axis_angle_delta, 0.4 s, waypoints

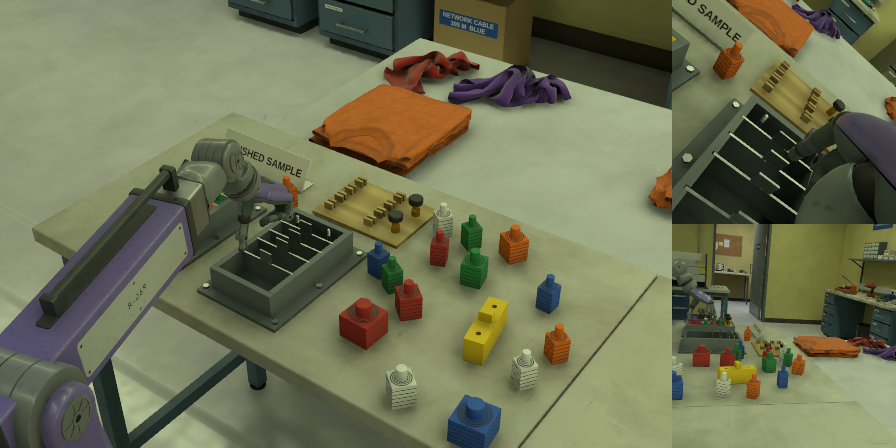R 553 364 128, -3 0 -100, 93 36 -3, 62, tips 15 -7 123, 17 102 119, 6 37 90, -9 31 78, -18 32 70. Base. Camera -2 -914 1115, 39 72 -58, 87 -50 -3

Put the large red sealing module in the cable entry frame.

position: 0.2 -0.6 0.0; rotation: 0.18 -0.29 0.94 1.3; gripper: 6.0; thumb: 0.0 0.2 -0.1; index: -0.2 -0.3 0.1; middle: 0.0 -0.1 -0.3; ring: 0.0 0.0 -0.1; little: 0.0 0.0 0.0
base: 0.0 0.0 0.0
